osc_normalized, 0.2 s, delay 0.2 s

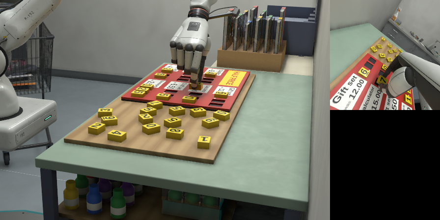R 675 158 925, 1 -3 -100, -4 -100 3, 11, tips 21 44 177, 22 89 177, 9 63 91, -14 60 81, -31 59 74. Base. Camera 949 -1244 1319, -24 91 -33, 96 26 2

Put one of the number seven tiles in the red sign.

[0.004, 0.004, -0.038, 0.000, 0.000, 0.000, 1.00, 0.000, 0.000, 0.000, 0.000, 0.000, 0.000, 0.000, 0.000, 0.000, 0.000, 0.000, 0.000, 0.000, 0.000, 0.000, 0.000, 0.000, 0.000]
